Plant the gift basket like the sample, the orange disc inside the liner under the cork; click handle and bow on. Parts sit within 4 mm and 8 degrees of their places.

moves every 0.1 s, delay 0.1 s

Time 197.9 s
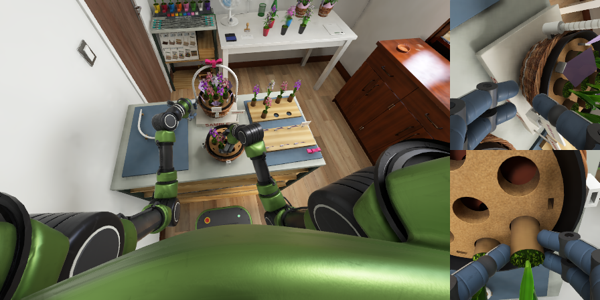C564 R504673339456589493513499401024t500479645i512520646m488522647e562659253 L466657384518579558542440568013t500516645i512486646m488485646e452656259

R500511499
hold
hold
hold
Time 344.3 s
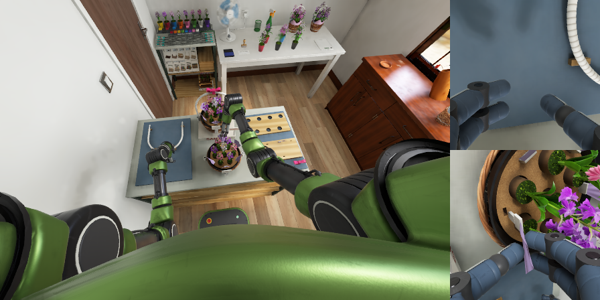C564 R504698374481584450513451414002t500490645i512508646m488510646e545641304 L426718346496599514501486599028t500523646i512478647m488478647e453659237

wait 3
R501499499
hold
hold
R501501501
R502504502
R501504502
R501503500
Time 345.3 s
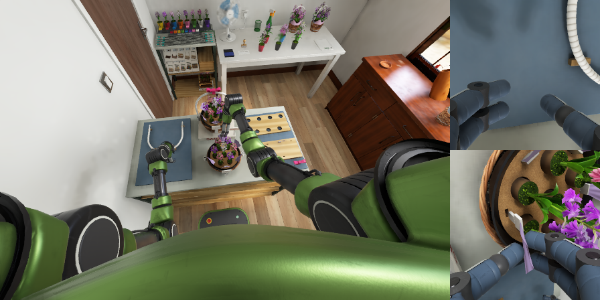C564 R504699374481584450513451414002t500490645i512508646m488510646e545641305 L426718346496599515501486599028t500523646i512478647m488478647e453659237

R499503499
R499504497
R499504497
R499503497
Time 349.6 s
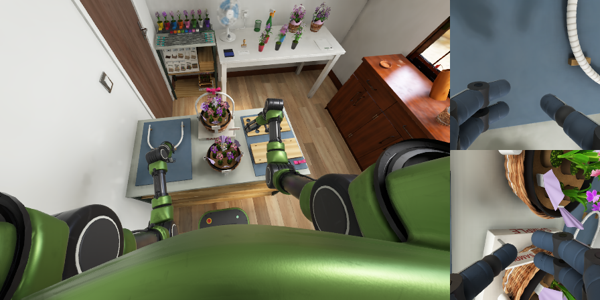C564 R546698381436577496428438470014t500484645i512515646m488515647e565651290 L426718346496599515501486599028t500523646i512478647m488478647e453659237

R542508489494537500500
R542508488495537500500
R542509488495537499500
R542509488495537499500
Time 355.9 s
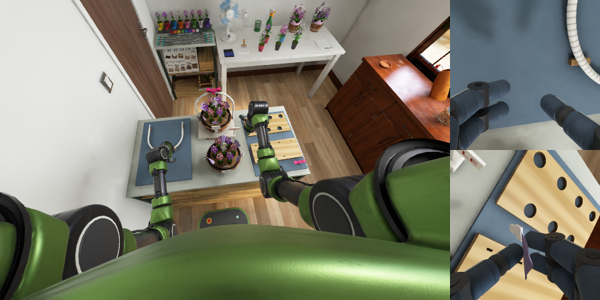C564 R545694384528587542561451562001t500490645i512508646m488509647e555651289 L426718346496599514501486599028t500523646i512478647m488478647e453659238

R434485503500525503500
R432484501499526503500
R431484499499527504500
R429484496499527504500
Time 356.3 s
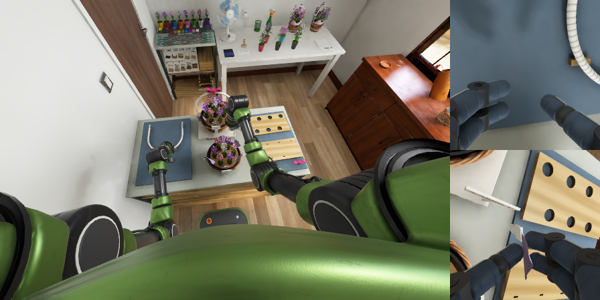C564 R522689385536588531578453542001t500490645i512508646m488509647e545646296 L426718346496599514501486599028t500523646i512478647m488478647e453659237

R429486492499528504500
R431489486498528503500
R435493479498529503500
R443499470497529502500
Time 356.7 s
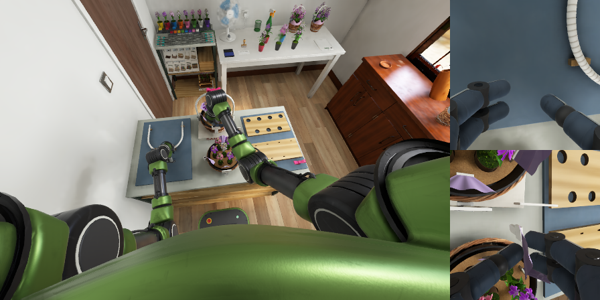C564 R498685382541590517589456514001t500490645i512508646m488509647e533640301 L426718346496599514501486599028t500523646i512478647m488478647e453659237

R452505462496530501500
R468512456494531499500
R482518454493530497500
R496522461494526496500
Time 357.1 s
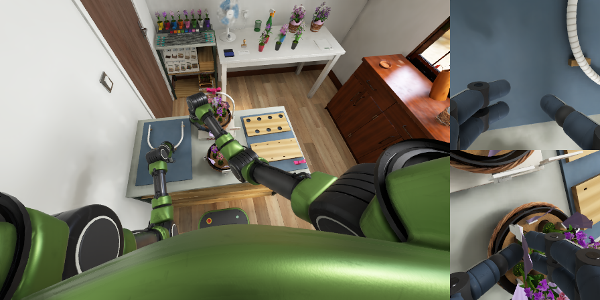C564 R483687368544590497589456485001t500490645i512508646m488509647e527638299 L426718346496599515501486599028t500523646i512478647m488478647e453659237

R504525472495520496500
R506525485497512497500
R505522493
R503515497
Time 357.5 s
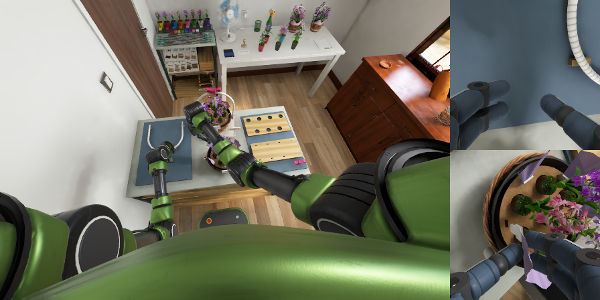C564 R483695359546587482581451468001t500490645i512508646m488509647e527640297 L426718346496599515501485599028t500523646i512478647m488478647e453659238

hold
hold
hold
hold
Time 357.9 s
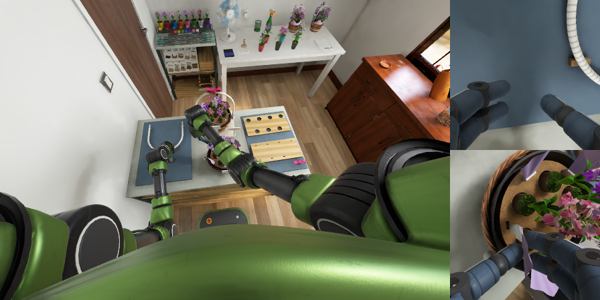C564 R483698359546587481581451468001t500490645i512508646m488509647e527640296 L426718346496599515501485599028t500523646i512478647m488478647e453659237

hold
hold
R502500500
hold
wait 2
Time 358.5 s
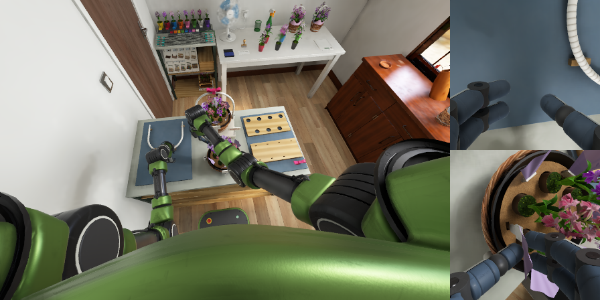C564 R484698359546587481581451468001t500490645i512508646m488509647e527640296 L426718346496599515501486599028t500523646i512478647m488478647e453659237

R500501500
R499503501
R499503501
R500503499
R501503498
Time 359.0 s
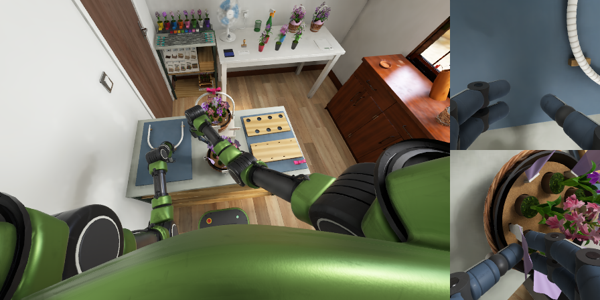C564 R483700360546587481581451468001t500490645i512508646m488509647e527640297 L426718346496599514501486599028t500523646i512478647m488478647e453659237

R502503497
R502503497
R502503498
R501502498
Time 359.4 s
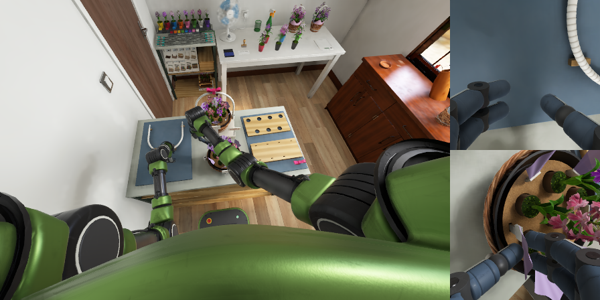C564 R483701359546587481581451468001t500490645i512508646m488509647e527640297 L426718346496599515501485599028t500523646i512478647m488478647e453659237

hold
hold
hold
R501504500
R501508500499500500500
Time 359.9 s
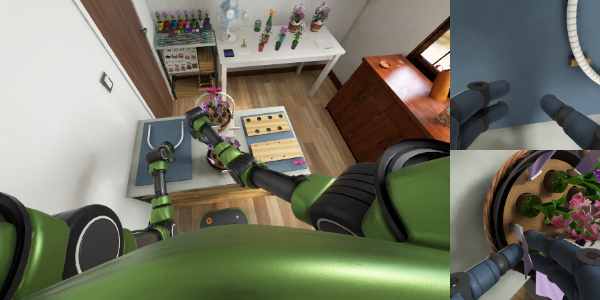C564 R483701359546587482581451468001t500490645i512508646m488509647e527640296 L426718346496599514501486599028t500523646i512478647m488478647e453659237

R502510500
R502509500499499500500
R501506500
hold
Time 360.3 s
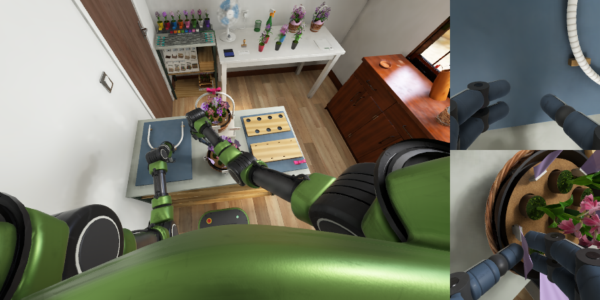C564 R484705359546587481581450469001t500490645i512508646m488509647e526639297 L426718346496599514501486599028t500523646i512478647m488478647e453659237

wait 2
Rt500505498i500496498m500494497
Rt500502499i500498499m500498499
Rt500499500i500501500m500501500
Rt500498500i500502500m500502500
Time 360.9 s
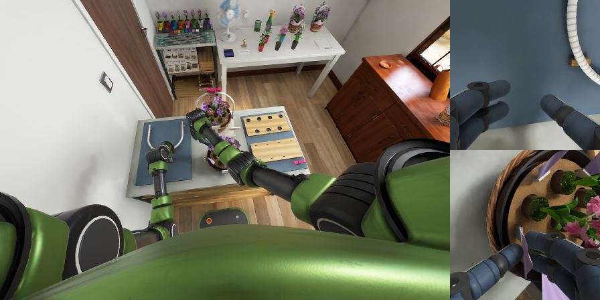C564 R483705359546587481581450469004t500488645i512509646m488510647e526639298 L426718346496599514501486599028t500523646i512478647m488478647e453659237

Rt500497500i500504500m500503500
Rt500496500i500504500m500504500
Ri500504500m500504500
Ri500503500
hold
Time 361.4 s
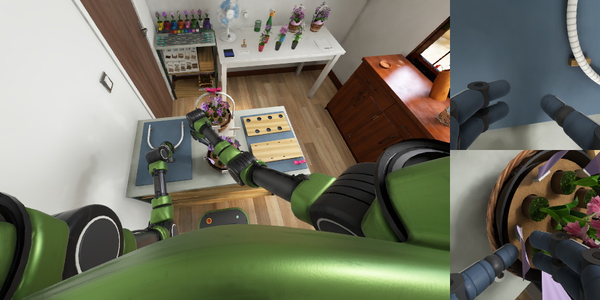C564 R483705359546587481581450469012t500485645i512513646m488514647e526639297 L426718346496599515501486599028t500523646i512478647m488478647e453659237

hold
R500498499i500501500 L500500500
R497491501 L492502506499499499500
R492482504 L482505514497497499500
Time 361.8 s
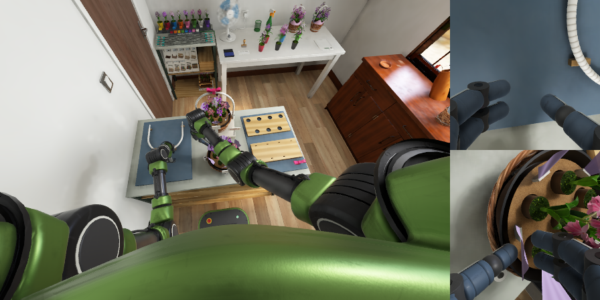C564 R483705360546587481581450469013t500484645i512515646m488515647e526639298 L425718346496599514500486599028t500523646i512478647m488478647e453659238

R489473509500502501500 L468510525495495498500
R490469516500504501500 L457513533493493498500
R500465529500508501500 L451515536492492498500
R514464540500511501500 L452514535492492498500
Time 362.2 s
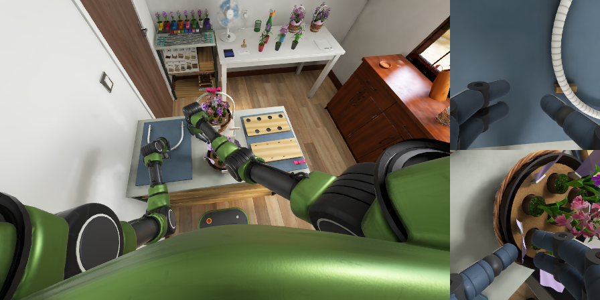C564 R480695365544587479580451466013t500484645i512515646m488515647e523634303 L412722356498600507493493600028t500523646i512478647m488478647e446657255

R535469543500514501500 L463512526494494498500
R554477539499515501500 L475509516496496499500
R569489528499515501500 L488505506
R576498518499514500500
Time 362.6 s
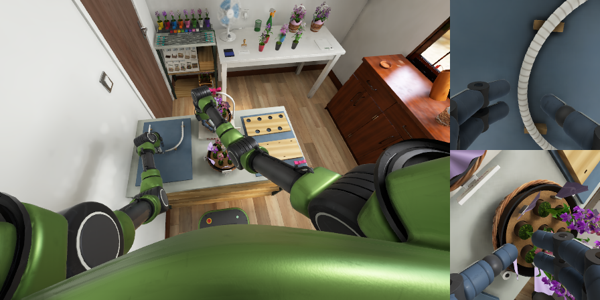C564 R495687378539587471574452453013t500484645i512515646m488515647e530631310 L402727362501600500487500599028t500523646i512478647m488478647e440652267

R579509506499514500500
R577517499499514499500 L501498499500499500500
R575524492498514499500
R573528487498513499500
